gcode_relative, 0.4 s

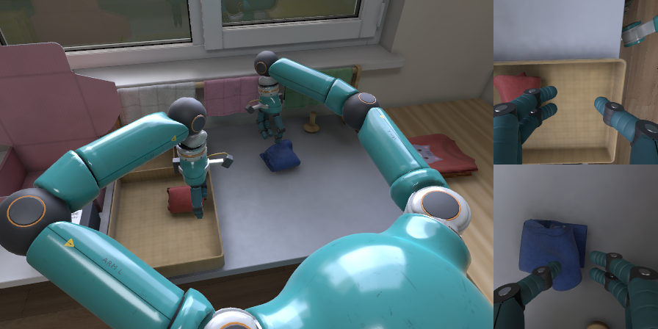R 650 -234 71, -17 -2 -99, 99 2 -17, 33, tips 0 -26 146, 12 24 147, -12 24 147. L 452 114 138, 0 0 -100, -90 43 0, 45, tips 0 31 146, 12 -30 147, -12 -30 147. Base. Camera -66 301 721, 64 -39 -65, -52 -85 0

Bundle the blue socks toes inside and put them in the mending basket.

T1 G91 G1 X-8.5 Y0.7 Z3.7 A-0.2 B-1.9 C-1.3 S79.4
T1 M100 (thumb) 0.0 -26.5 0.0
T1 M100 (index) 0.0 27.2 0.1
T1 M100 (middle) 0.0 27.2 0.1
T2 G91 G1 X0.0 Y0.0 Z0.0 A0.0 B0.0 C0.0 S45.0
